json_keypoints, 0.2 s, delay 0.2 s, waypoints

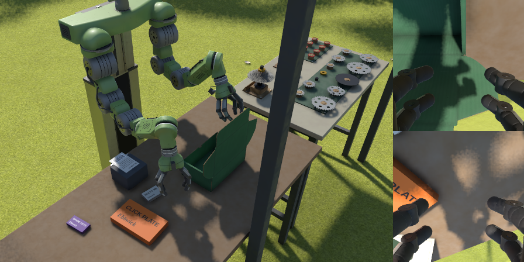R 628 -335 918, 26 -14 -96, 55 83 3, 66, tips 18 -41 146, 18 41 147, -18 41 146, -18 -41 147. L 589 96 1006, 51 -7 -86, 6 100 -4, 57, tips 18 37 146, 18 -36 147, -18 -36 147, -18 37 147. Base. Camera 1311 -1050 2002, -49 60 -63, 77 64 1
{"right": {"points": [597.0, -317.9, 1032.3, 604.3, -370.5, 916.5, 651.5, -299.0, 918.7], "thumb": [18.2, -41.0, 146.3], "index": [18.4, 40.7, 146.7], "middle": [-18.4, 40.7, 146.2], "ring": [-18.4, -40.9, 146.9]}, "left": {"points": [527.6, 104.0, 1109.0, 591.2, 134.1, 1004.5, 586.2, 57.4, 1007.6], "thumb": [18.1, 36.6, 146.3], "index": [18.4, -36.3, 146.6], "middle": [-18.4, -36.3, 146.5], "ring": [-18.4, 36.5, 146.7]}, "base": [0.0, 0.0, 0.000]}

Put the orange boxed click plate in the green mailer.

{"right": {"points": [606.0, -341.4, 1030.1, 576.5, -386.4, 912.5, 659.8, -338.1, 912.6], "thumb": [18.2, -45.6, 146.3], "index": [18.4, 45.4, 146.7], "middle": [-18.4, 45.4, 146.2], "ring": [-18.4, -45.4, 146.9]}, "left": {"points": [527.8, 103.1, 1109.7, 591.1, 133.4, 1005.0, 586.1, 56.6, 1008.1], "thumb": [18.1, 36.0, 146.4], "index": [18.4, -36.0, 146.7], "middle": [-18.4, -36.1, 146.6], "ring": [-18.4, 36.8, 146.7]}, "base": [-0.7, 0.7, 0.000]}
